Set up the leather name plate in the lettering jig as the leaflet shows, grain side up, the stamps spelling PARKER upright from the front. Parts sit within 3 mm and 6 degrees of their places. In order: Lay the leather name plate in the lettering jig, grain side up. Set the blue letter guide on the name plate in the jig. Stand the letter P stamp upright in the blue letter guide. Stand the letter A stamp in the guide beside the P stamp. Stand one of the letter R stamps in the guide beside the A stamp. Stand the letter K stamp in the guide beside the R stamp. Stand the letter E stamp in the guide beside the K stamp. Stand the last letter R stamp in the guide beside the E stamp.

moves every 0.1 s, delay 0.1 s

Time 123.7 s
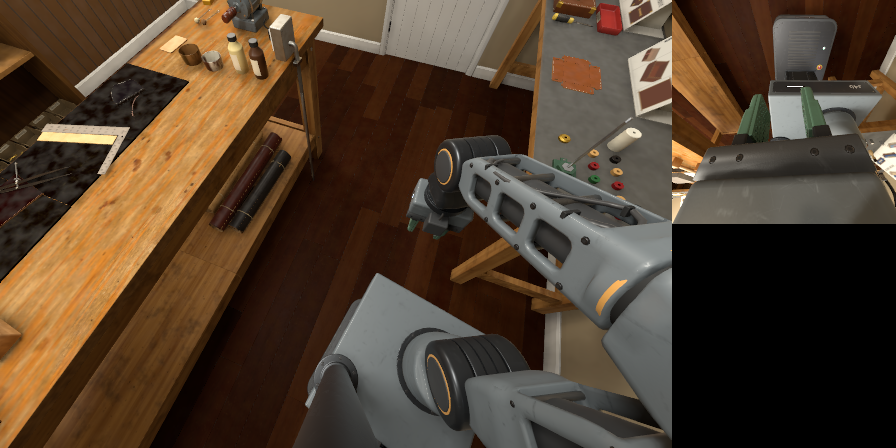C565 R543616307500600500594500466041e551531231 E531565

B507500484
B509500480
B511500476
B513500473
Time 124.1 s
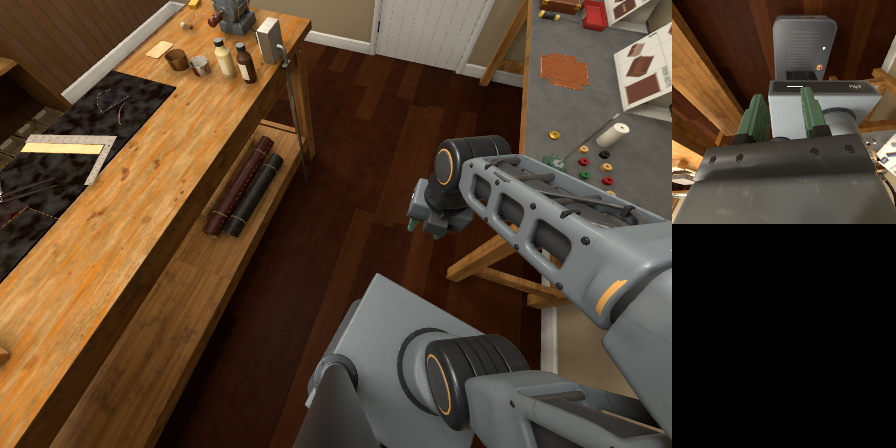C565 R543616307500600500594500466041e551531231 E531565

B515500469
B516499465
R501500500 B518499460
B520499458
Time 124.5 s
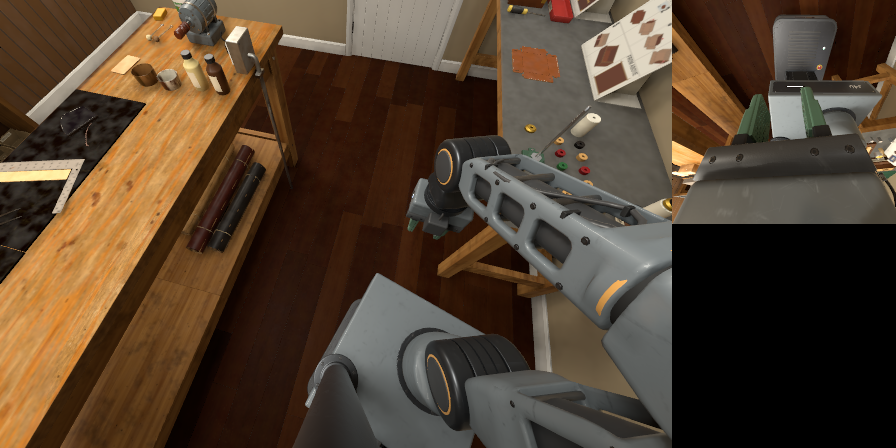C565 R543616307500600500594500466041e551531231 E531565

B522499455
B523499450
B525499447
B526499444
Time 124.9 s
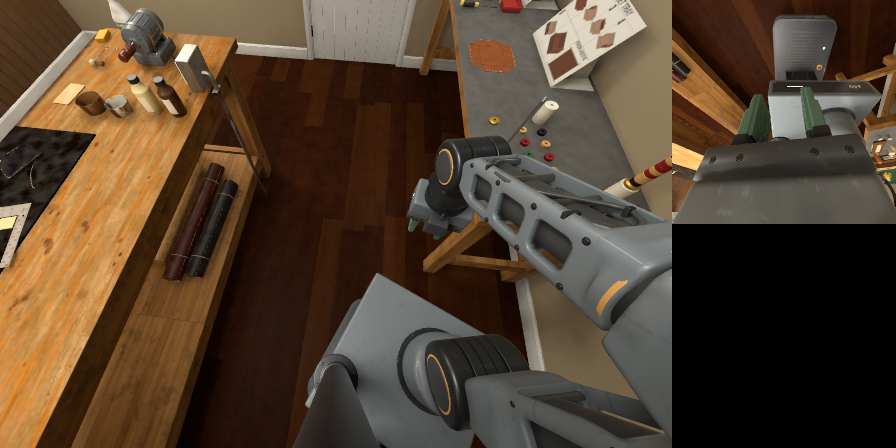C565 R543616307500600500594500466041e551531231 E531565

B528498440
B529498437
B531498436
B532498434
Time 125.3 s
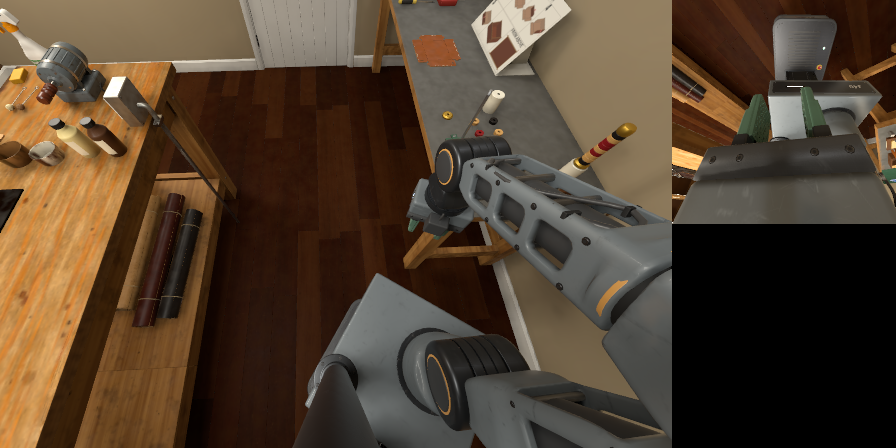C565 R543616307500600500594500466041e551531231 E531565

B533498429
B534498428
B535497425
B536497422
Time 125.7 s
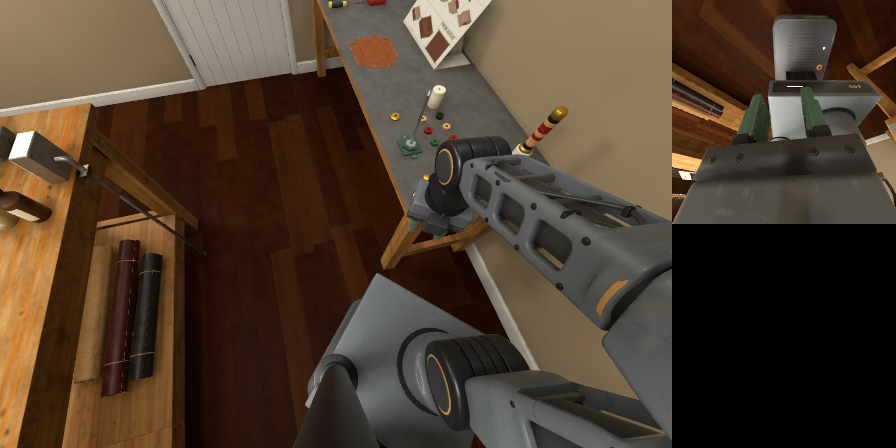C565 R543616307500600500594500466041e551531231 E531565

B537497421
R501500500 B539497421
B540497417
B540497415
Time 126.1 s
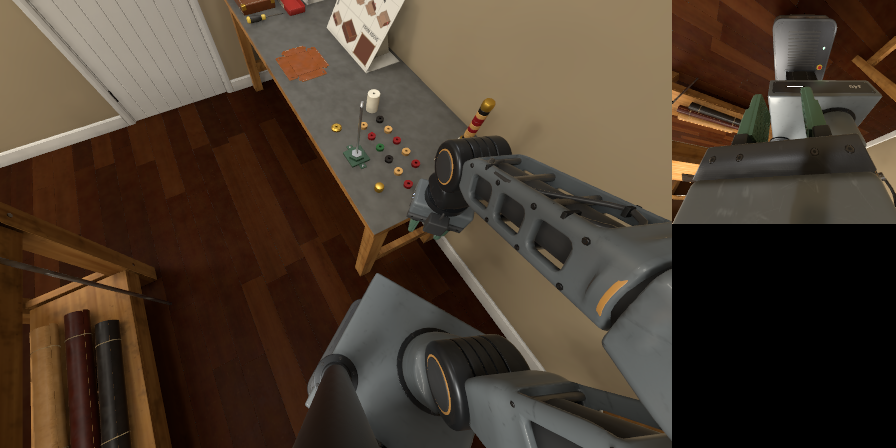C565 R543616307500600500594500466041e551531231 E531565

B540496413
B541496412
B542496413
B542496415
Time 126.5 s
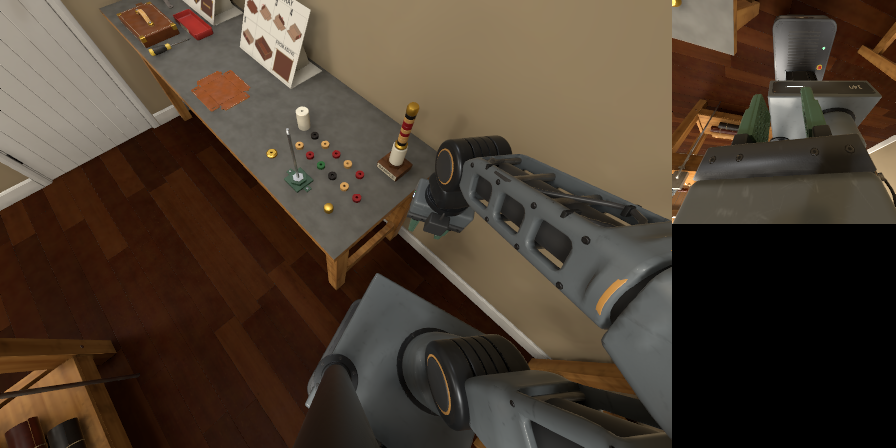C565 R543616307500600500594500466041e551531231 E531565

B542496412
B542496411
B542496412
B542496411
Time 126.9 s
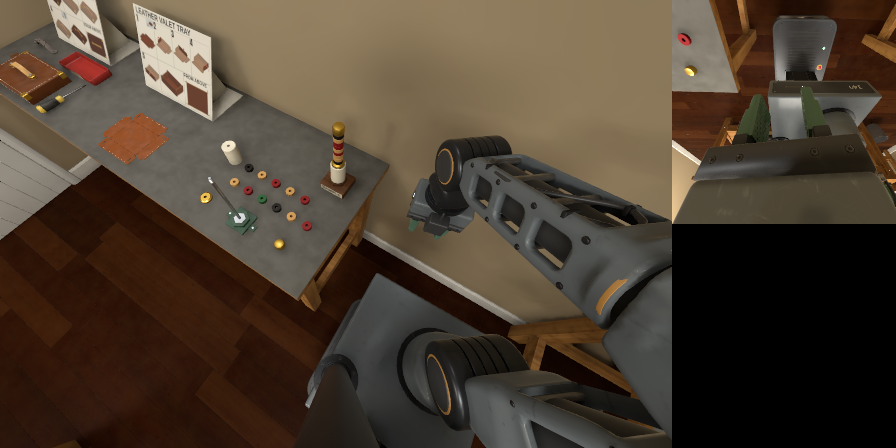C565 R543616307500600500594500466041e551531231 E531565

B542496411
B541496412
B541496413
B541496413
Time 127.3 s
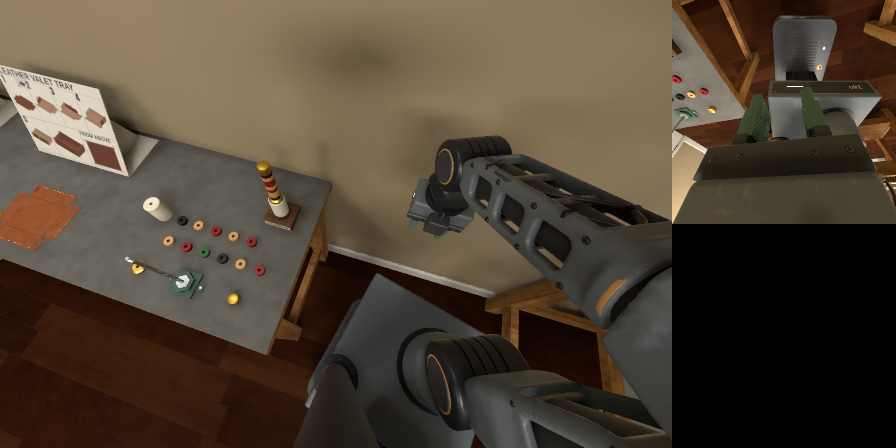C565 R543616307500600500594500466041e551531231 E531565

B541496413
B541496414
B540496417
B539496419
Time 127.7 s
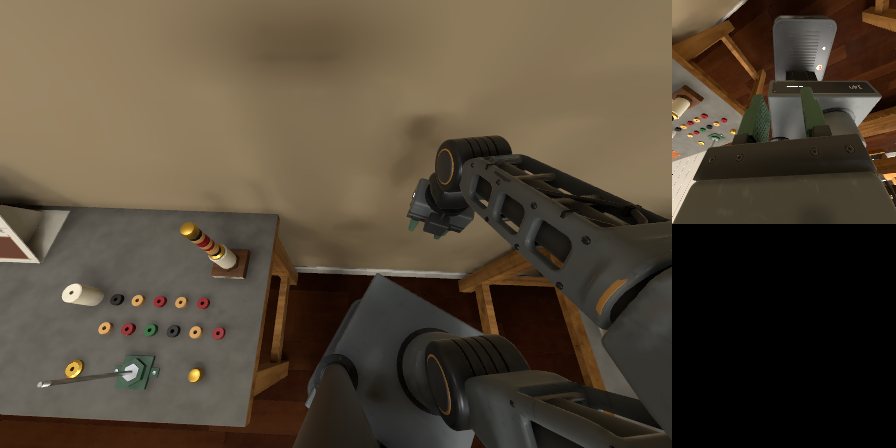C565 R543616307500600500594500466041e551531231 E531565

B538496420
B537496423
B537496424
B535496427
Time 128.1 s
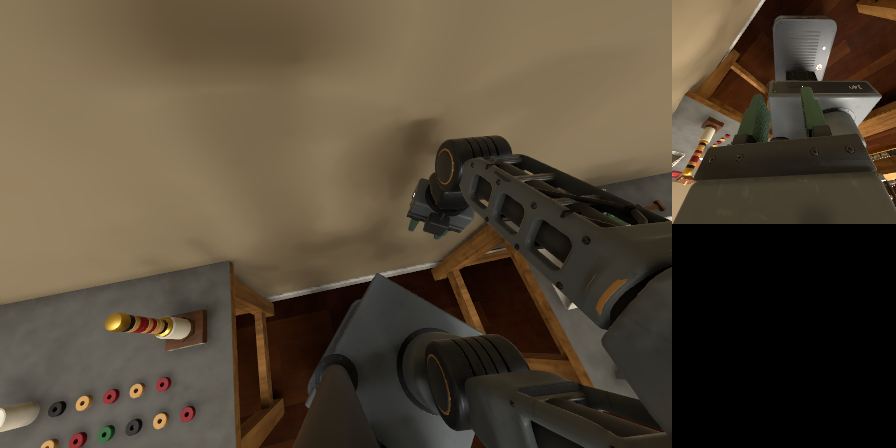C565 R543616307500600500594500466041e551531231 E531565

B534496430
B533497434
B532497439
B531497441
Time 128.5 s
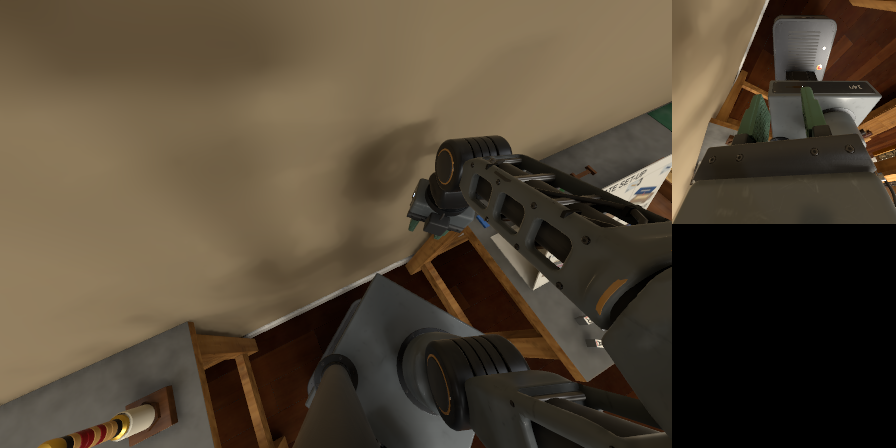C565 R543616307500600500594500466041e550531231 E531565

B529497444
B528498448
B526498451
B525498454
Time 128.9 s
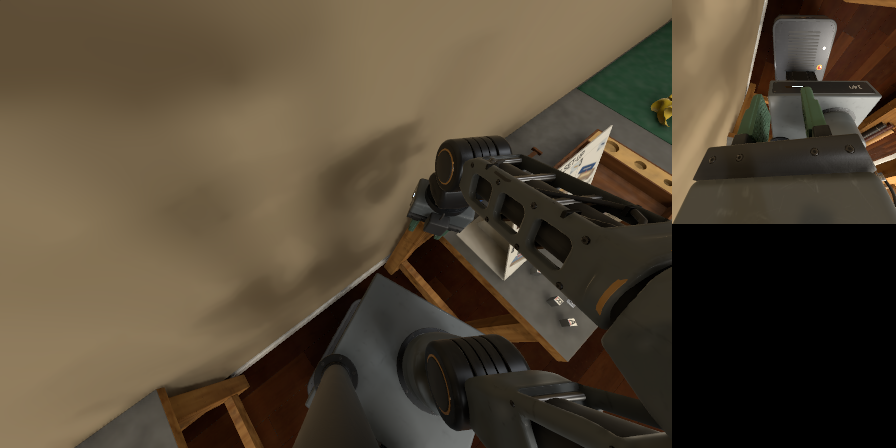C565 R543616307500600500594500466041e550531231 E531565

B523498456
B522499461
B520499465
R499500499 B518499466
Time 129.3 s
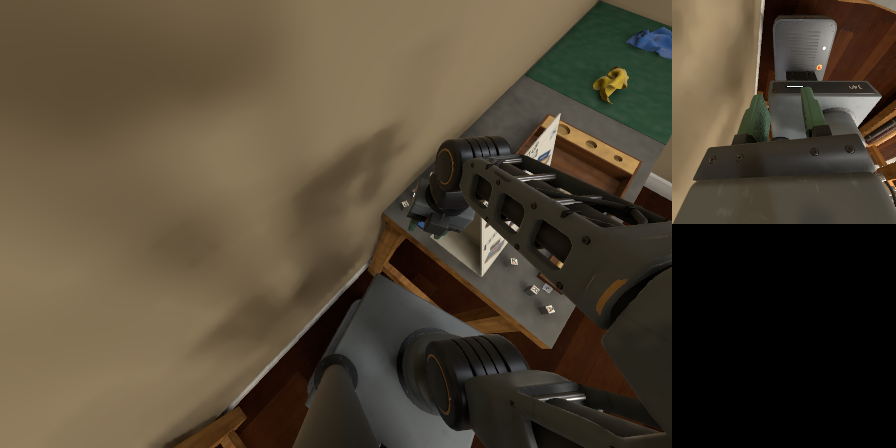C565 R543616307500600500594500466041e550531231 E531565

B516499468
B515499471
B513499475
B511499479
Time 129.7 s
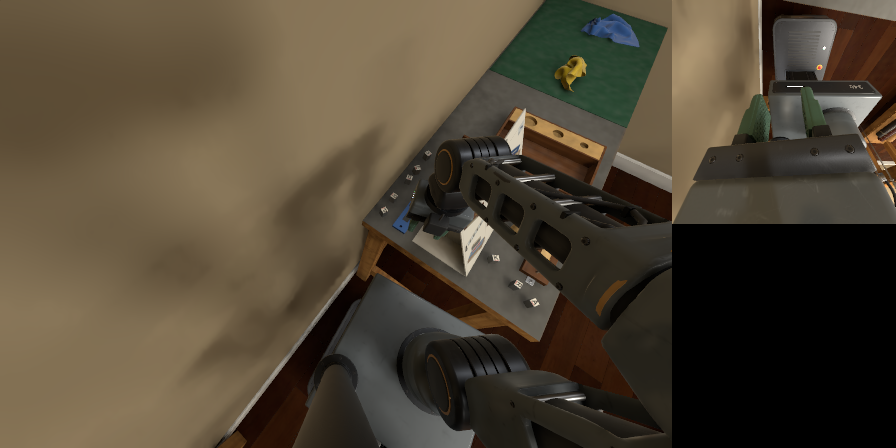C565 R543616307500600500594500466041e551531231 E531565

B509499481
B507499484
B506499487
B504499491
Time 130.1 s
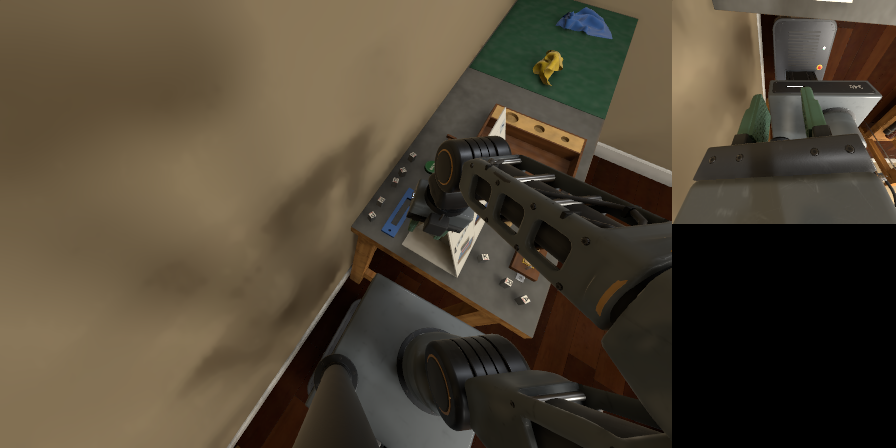C565 R543616307500600500594500466041e550531231 E531565

B502499494
hold
hold
hold
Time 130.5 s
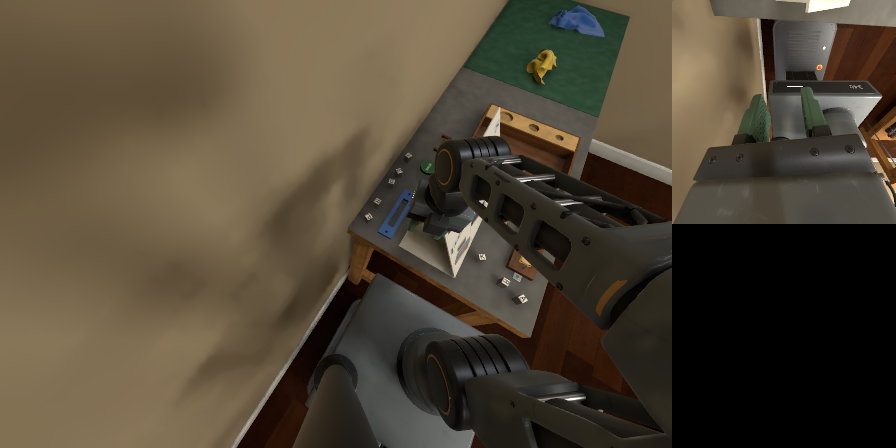C565 R543616307500600500594500466041e551531231 E531565

R500493506500502500526 B500500500
R499488514500504500500
R498493527500507500500
R498505539500508500500
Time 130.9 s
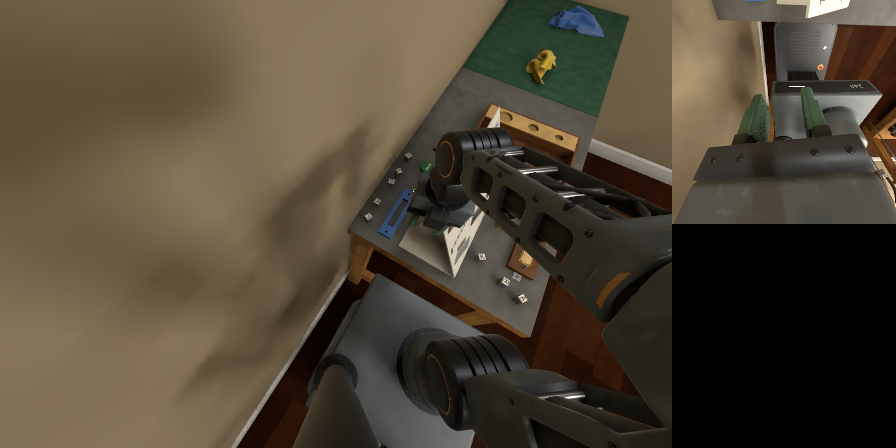C565 R543614310500600500593500463041e550530232 E531565

R499522544500507500500
R501536542500505500500
R504545536500504500500
R505549532501503500500
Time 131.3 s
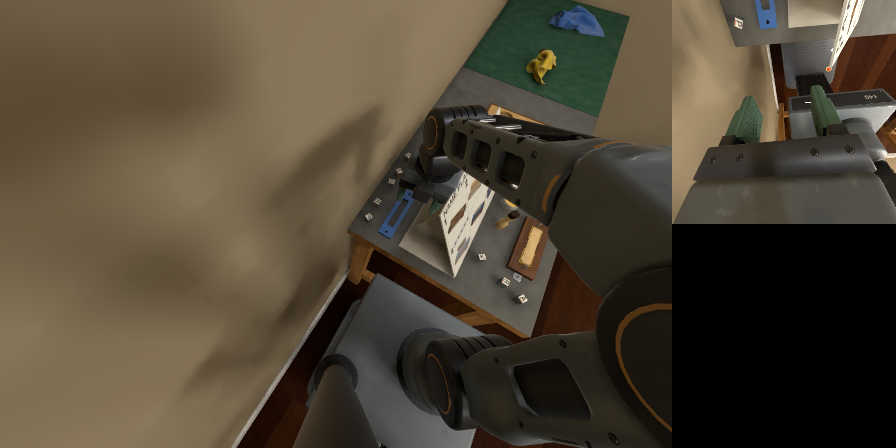C565 R542621327500600499589499454066e548531253 E531565

R506552529501503500500
R507553527501503500500
R508554525
R508554524501502500500
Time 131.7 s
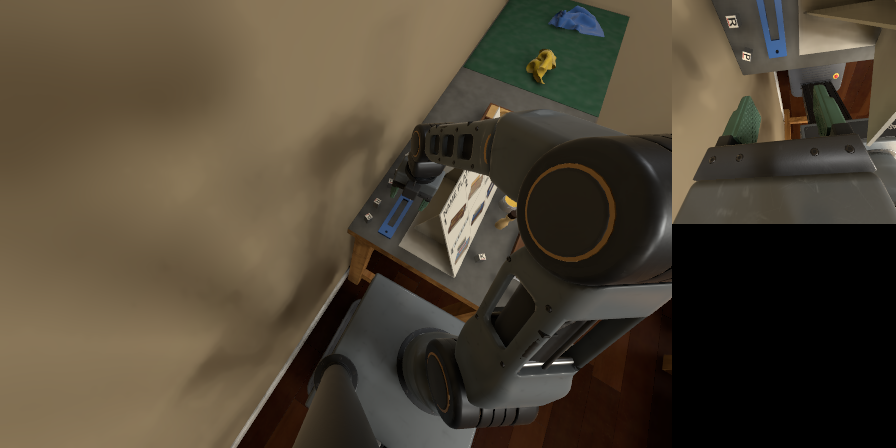C565 R545643340500600499586499450067e548538276 E531565

R508554523501502500500
R509554522501502500500
R509552520
R508547518501501500500
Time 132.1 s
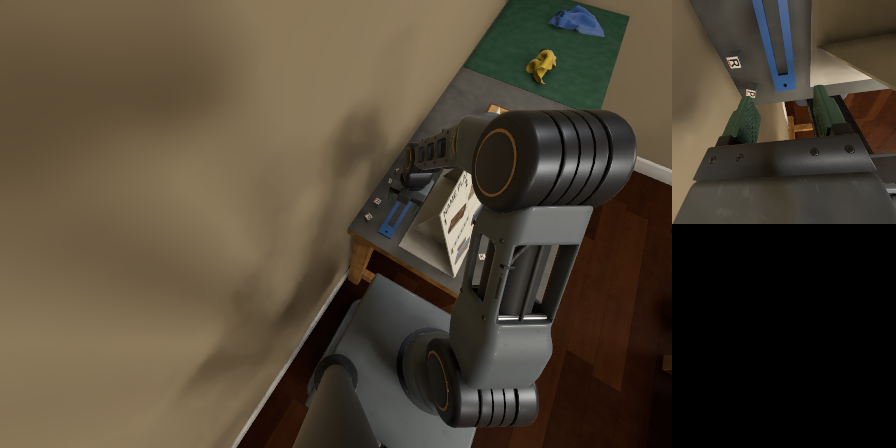C565 R548666350500600499585499447067e548551295 E531565

R505536513501501500500
R503523508
R502511504
hold
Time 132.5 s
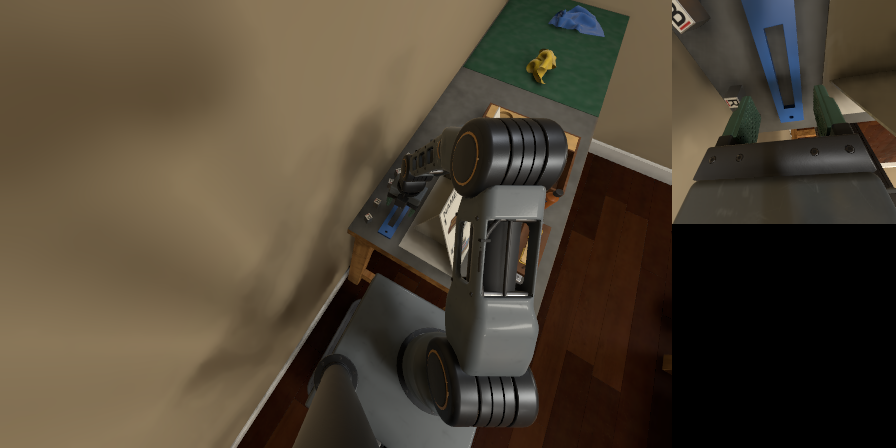C565 R551682356500600500584500446067e550563306 E531565

hold
hold
R500508500
R501516501
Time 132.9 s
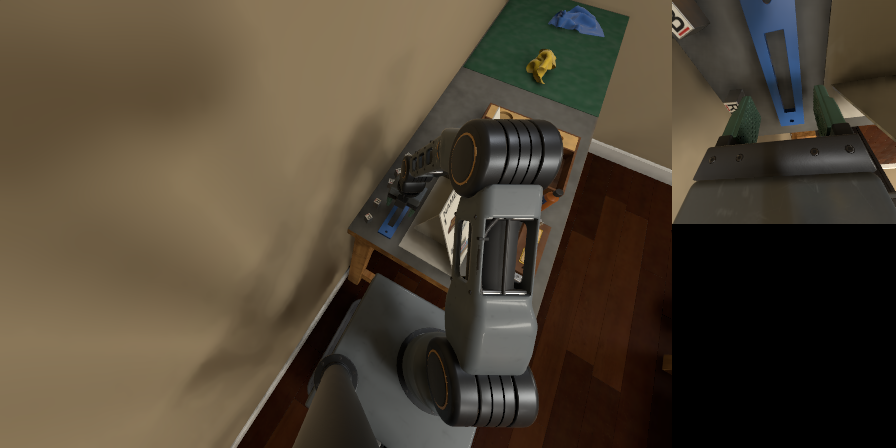C565 R551682356500600500584500446067e550564306 E531565

R501523501
R501525501500500500474
R501521500
R501514500
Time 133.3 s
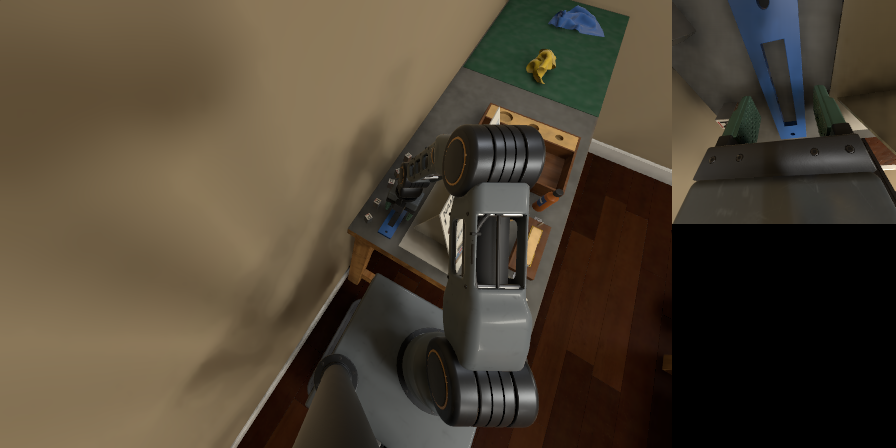C565 R551691357500600500584500446067e550570310 E531565

R500507500
hold
hold
R500490500
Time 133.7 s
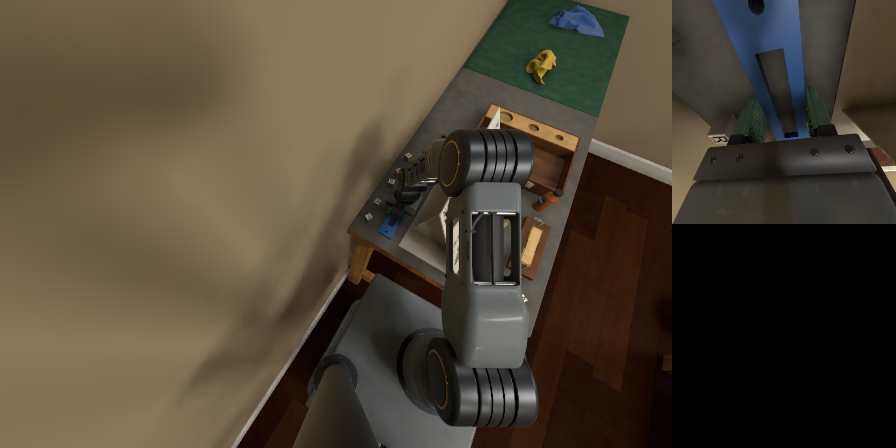C565 R551695357500600500584500446048e550573312 E531565

R501478501500500500491
R501461504
R502449506
R503441507
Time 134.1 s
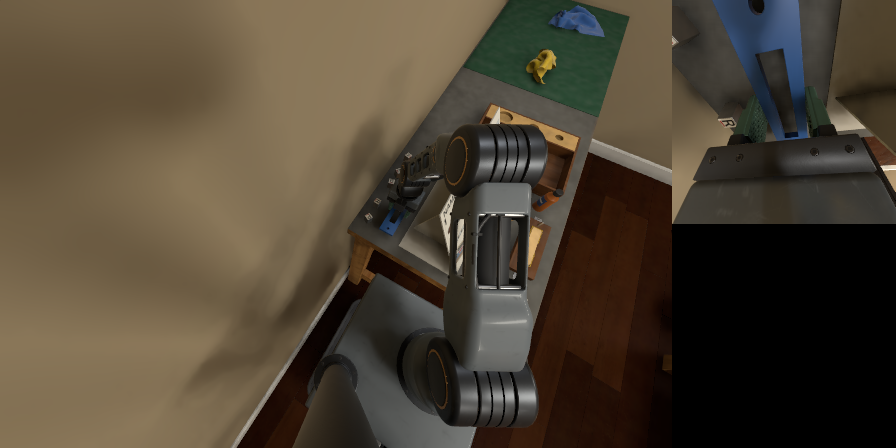C565 R552686357500600500584500446047e550567308 E531565

R505439506
R507438505
R509439505499501500500
R512440504
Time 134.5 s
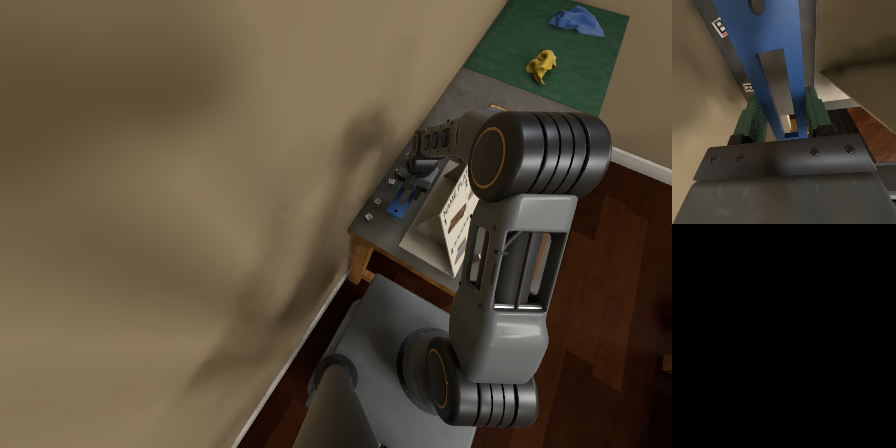C565 R553660360500600501584500446047e551553297 E531565

R516439502
R521442498
R528447494
R537457488
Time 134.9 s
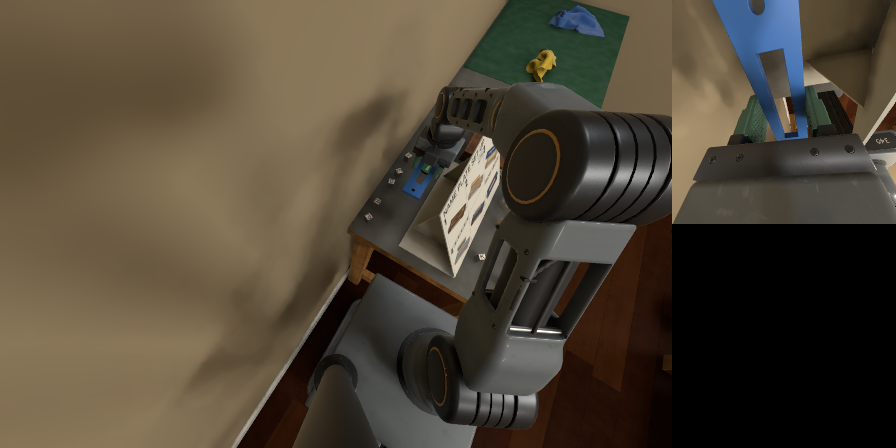C565 R560635360500600500584500446047e553544286 E531565

R546467482
R552484478
R556498475
R555511475
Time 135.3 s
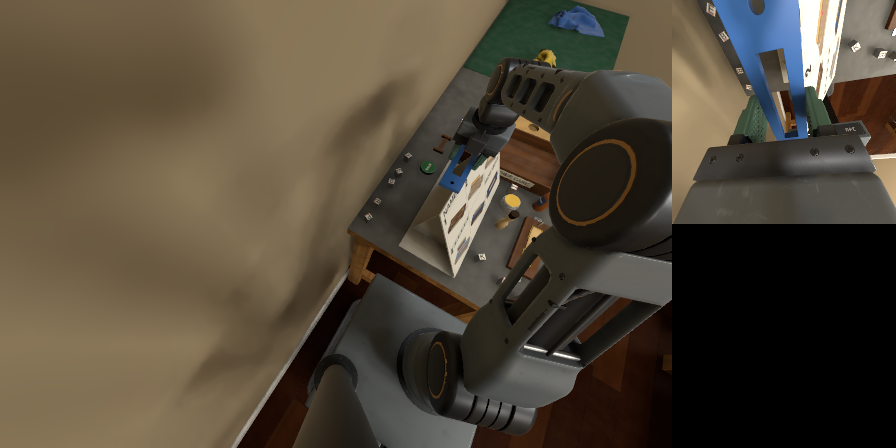C565 R578621353500600500584500446047e558539277 E531565

R553520475
R551528477
R550532478
R548536480500501500500
